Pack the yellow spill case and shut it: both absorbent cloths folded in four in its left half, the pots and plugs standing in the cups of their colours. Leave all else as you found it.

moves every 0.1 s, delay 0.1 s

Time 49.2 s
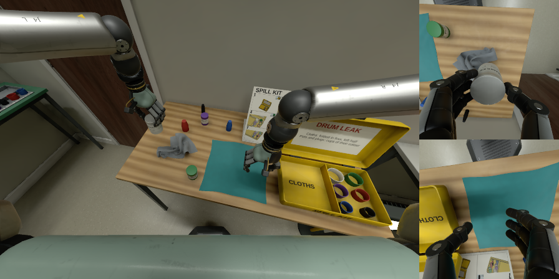C553 R550631318501600500403501526061t500460645i523539646m500538646r477539647e616531301 L438606363500600500404500526053t500534645i523472646m500464647r477470646e397517305 E500552

hold
hold
hold
hold
hold
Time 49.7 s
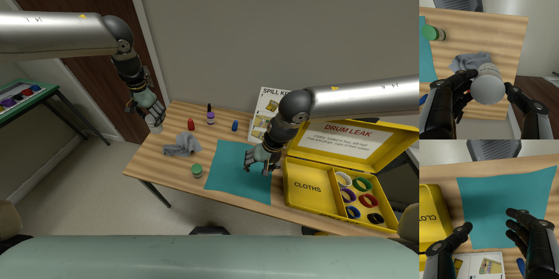C553 R550632318500600499404500526061t500460645i523539646m500538646r477539647e614531301 L438606363499600500404499527053t500534645i523472646m500464647r477470646e395517304 E500552

R493499499500499500500
R487499500500497500500
R477499502500494500500
R468498503500492500500
R459497503500491500500
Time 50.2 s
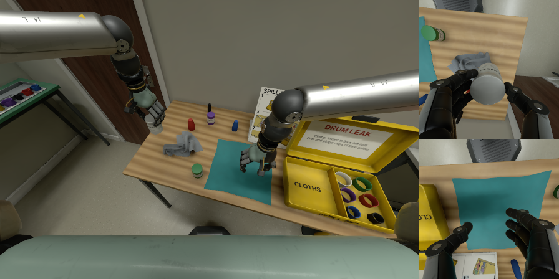C553 R544631319500600499402500522061t500460645i523539646m500538646r477539647e609531306 L438605363500600500404499526053t500534645i523472646m500464647r477470646e395517305 E500552

R453497503501490500500e456495524
R450498503501488501500e453494521
R450497503500488501500
R452497503500489500500
R453498504500489500500
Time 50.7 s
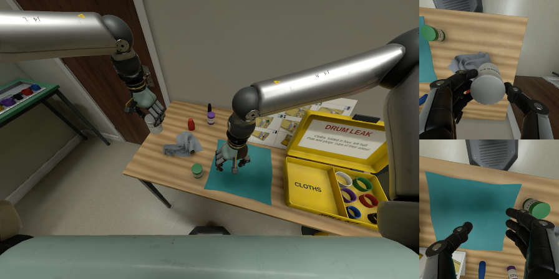C553 R520630322500600500400500501061t500460645i523539646m500538646r477539647e586528317 L438605363500600500404500526053t500534645i523472646m500464647r477470646e396517304 E500552

R453498504500488501500
R454497503500489501500 L501499499
R458497503501490501500e459499503
R466498502501491501500e465497500
R476498501501494501500e476498499
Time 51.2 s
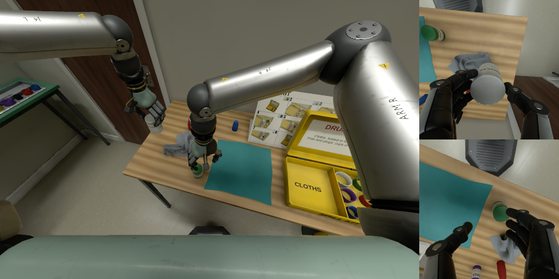C553 R492629325500600500402500479061t500460645i523539646m500538646r477539647e558528322 L438606363500600500404500526053t500534645i523472646m500464647r477470646e396517304 E500552

R485499500500496500500e485502500
R494499500
hold
hold
hold
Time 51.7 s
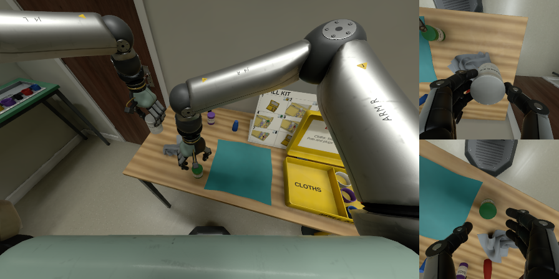C553 R486629325501600500403501474061t500460645i523539646m500538646r477539647e553528322 L438606363500600500404500526053t500534645i523472646m500464647r477470646e396517304 E500552

hold
hold
R502499499
R503499499
hold
hold
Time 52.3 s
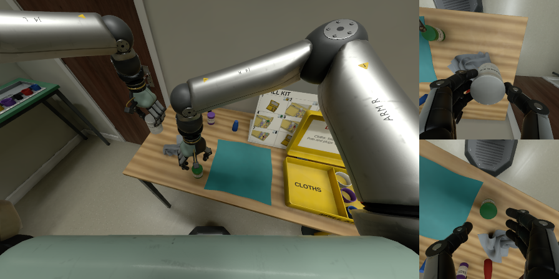C553 R487629325500600500403500474061t500460645i523539646m500538646r477539647e554528322 L438606363500600500404500526053t500534645i523472646m500464647r477470646e396517304 E500552

hold
R501505500
R502511500
R503520501500500501500
R503526502
R503528500
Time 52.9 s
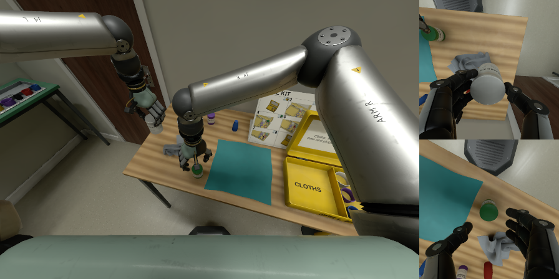C553 R487636326500600500403500474061t500460645i523539646m500538646r477539647e554533323 L438606363500600500404500526053t500534645i523472646m500464647r477470646e396517305 E500552

R502526500
R501523499
R501520498e494511501
R501515499
R501510499
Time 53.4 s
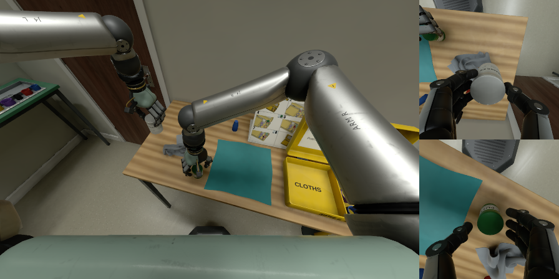C553 R488649326500600500404500474061t500460645i523539646m500538646r477539647e551540324 L438605363500600500404500526053t500534645i523472646m500464647r477470646e396517304 E500552

R501504499
hold
hold
Rt500503500i500497500m500497500r500496500
Rt500507500i500493500m500493500r500493500
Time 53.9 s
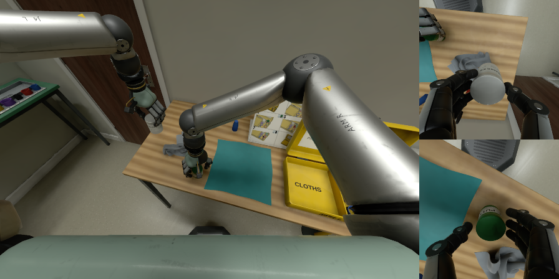C553 R487651326500600500404500474060t500460645i523538646m500538647r477538647e551541324 L438605363500600500404500526053t500534645i523472646m500464647r477470646e396517304 E500552

Rt500510500i500490500m500490500r500490500
Rt500502500i500499500m500499500r500499500
Rt500504499i500500499m500499500r500499500
Rt500508498i500499499m500497499r500498499
Rt500514497i500492499m500491499r500492499
hold
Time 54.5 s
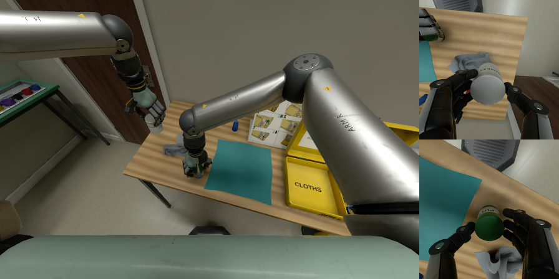C553 R488651326500600500403500474048t500468644i523532646m500533647r477531646e551541324 L438605363500600500404500526053t500534645i523472646m500464647r477470646e396517304 E500552

Rm500489498r500494499
Rt500511498i500496500m500486498r500495500
Ri500496499r500496499
Rt500512497
Ri500498500
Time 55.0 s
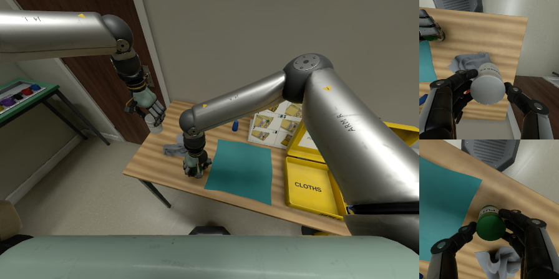C553 R488651326500600500403500474046t500470644i523525645m500533647r477525646e551541324 L438605363500600500404500526053t500534645i523472646m500464647r477470646e396517304 E500552

R501496499 L502499496
R501491499 L505501492e501497500
R502483499 L508503486e502493498
R505476499501498500500 L512505479e499496497
R512471501501495500500 L516508473e496501498
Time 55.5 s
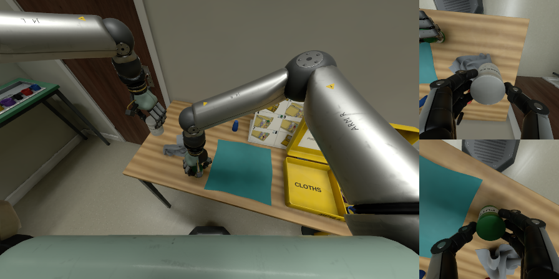C553 R488648326500600500404500474046t500470644i523525646m500534647r477525646e552539324 L440607360500600500404499526053t500534645i523472646m500464647r477470646e396515303 E500552

R522470504500490500500 L519510467e495504499
R533475506500485500500 L519510467e496505500
R543481509500481500500 L518509470499500499500e498504500
R549485510500478500500 L514507477
R552487511500476499500 L510504484
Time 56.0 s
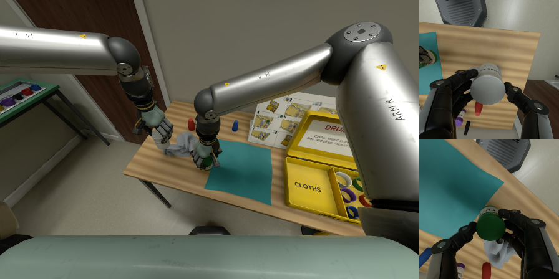C553 R501634330499600500412500453046t500470644i523525646m500534647r477525646e567528322 L449612345500600500404500527053t500534645i523472646m500464647r477470646e393516302 E500552

R552487511500476499500 L506502491
R551487510500476499500e541486483
R552487510501475500500e540486480 L500499498
R551488510501476500500e537489479
R549488509500478499500e532492480 L501499498
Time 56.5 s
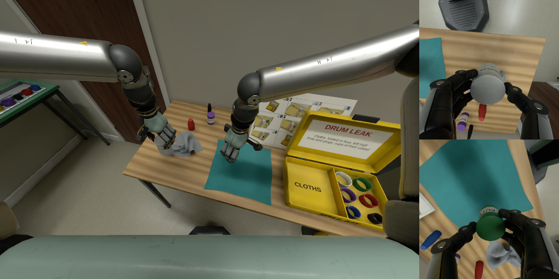C553 R532627336499600500445500416046t500470644i523525646m500534647r477525646e595519310 L451614341500600500404500526053t500534645i523472646m500464647r477470646e392517302 E500552

R544489508500480499500e528496482
R533491507500484499500e524504487
R522494504500489499500e516508493
R512497501500494499500
R504498500
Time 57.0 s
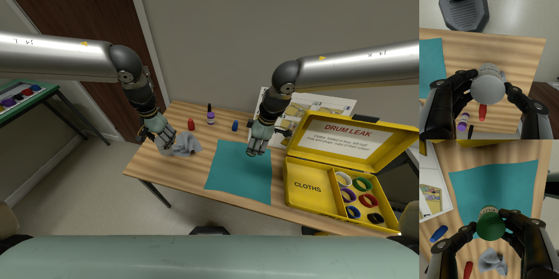C553 R549623340499600500471499404046t500470644i523525646m500534647r477525646e606519303 L451614341500600500404500527053t500534645i523472646m500464647r477470646e392517302 E500552

hold
hold
hold
hold
hold
hold
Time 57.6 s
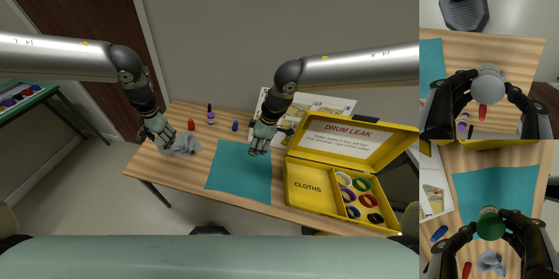C553 R551623340500600500473500404046t500470644i523525646m500534647r477525646e607520303 L451614341500600500404500527053t500534645i523472646m500464647r477470646e392517302 E500552

hold
B500499497
B501496490
R500499499 B501491479
B501487467
B502483456
B502480446
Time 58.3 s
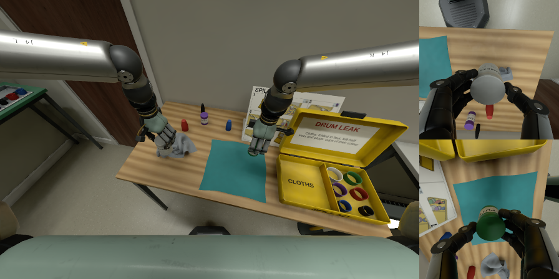C553 R551623340500600500473500404046t500470644i523525646m500534647r477525646e608520303 L451614341501600500404501527053t500534645i523472646m500464647r477470646e394517302 E500552

B502477439
B502474433
B502473429
B502471425
Lt500490498m500511499 B502471422
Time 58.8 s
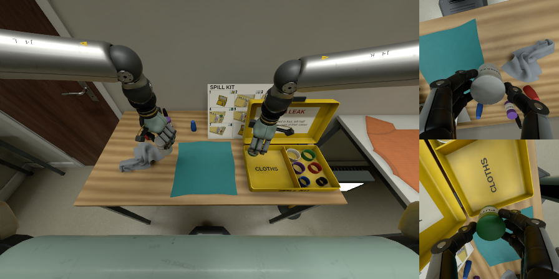C553 R551623340500600500473500404046t500470644i523525646m500534647r477525646e611520300 L451614340500600500404500527053t500534645i523472646m500464647r477470646e397517305 E500552

B502471424
R500498498 B502471424
B502473429
B502475435
B502478441
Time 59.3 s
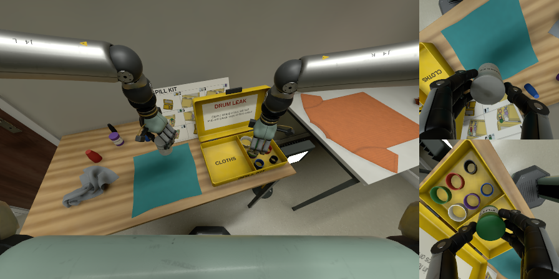C553 R550623340500600500473500404046t500470644i523525646m500534647r477525646e606519302 L451614340500600500404500527053t500534645i523472646m500463647r477470646e392517302 E500552

B501481449
Ri500497499m500486497r500498500 B501485459
B501489471
B501493482
hold
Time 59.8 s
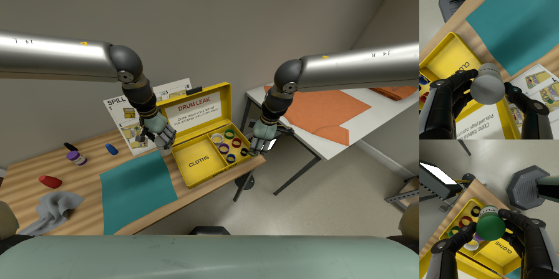C553 R550623340499600500473500404046t500470644i523525646m500534647r477526646e606519303 L450614340500600500404500527053t500534645i523472646m500463647r477470646e391517302 E500552

hold
hold
hold
hold
hold
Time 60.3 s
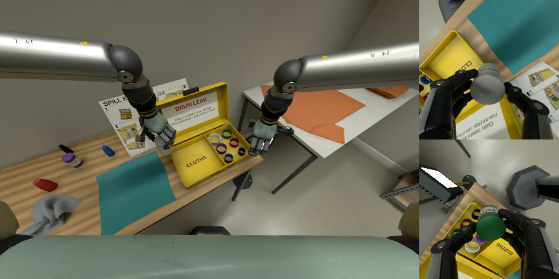C553 R551623340500600500473500404046t500470644i523525646m500534647r477526646e607520303 L451614341500600500404500526053t500534645i523472646m500463647r477470646e393517302 E500552

R498500505
R493501512
R487502522
R482503531
R479505539
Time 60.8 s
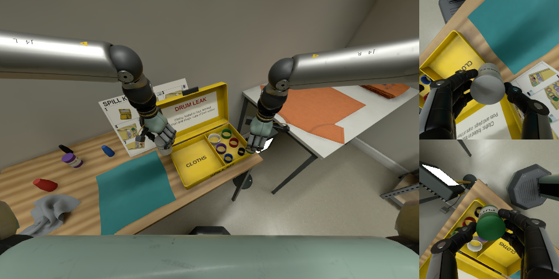C553 R547624348500600500473500404046t500470644i523525646m500534647r477526646e599521309 L451614341500600500404500527053t500534645i523472646m500463647r477470646e392517302 E500552

R476505545
R475505547e454510522
R475506547e450512521
R476507546e448517519
R478508542
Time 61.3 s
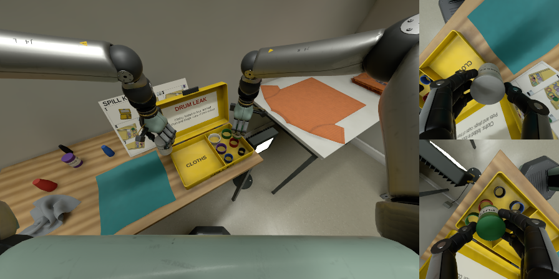C553 R534628373500600499473499404046t500470644i523525646m500534647r477526646e574527320 L451614340500600500404500527053t500534645i523472646m500463647r477470646e392517302 E500552

R483513534
R488517526e464530509
R494520514
R498520505
R501515501
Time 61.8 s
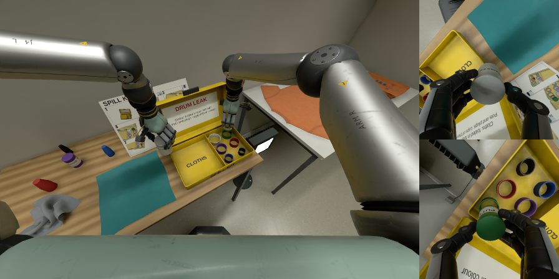C553 R527636388500600499473500404046t500470644i523525646m500534647r477526646e559538324 L451614340500600500404500527053t500534645i523472646m500463647r477470646e393517302 E500552

R502509499
R501504498
hold
hold
hold
